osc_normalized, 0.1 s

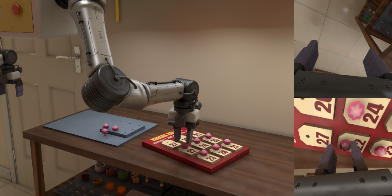R 186 -516 67, 1 1 -100, 13 -99 0, 31. L 180 400 118, 0 0 -100, 22 -98 0, 94. Camera -797 -981 499, 82 51 -26, 53 -85 -1

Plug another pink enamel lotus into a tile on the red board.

[-0.001, 0.138, 0.027, 0.003, -0.012, -0.073, 0.23, 0.000, 0.000, 0.000, 0.000, 0.000, 0.000, -1.00]
